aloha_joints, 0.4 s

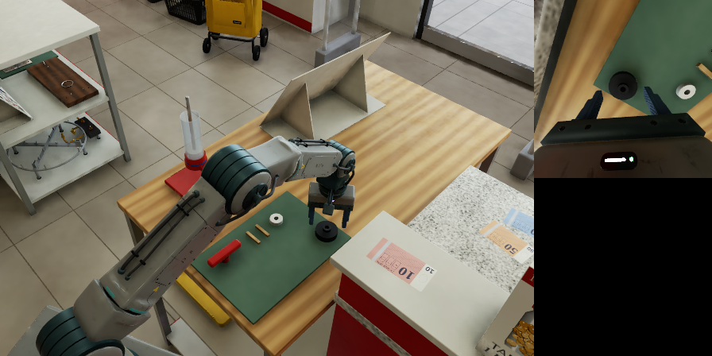R joints 30 55 9 69 -8 55 -34, 644 -281 61, 1 0 -100, -23 97 0, 74. Torso joints 564. Camera -179 -423 1044, 66 25 -71, 36 -93 0
[0.532, 0.968, 0.151, 1.206, -0.145, 0.964, -0.600, 0.67, 0.564]

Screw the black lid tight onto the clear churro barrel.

[0.526, 0.985, 0.146, 1.200, -0.155, 0.959, -0.607, 0.67, 0.564]
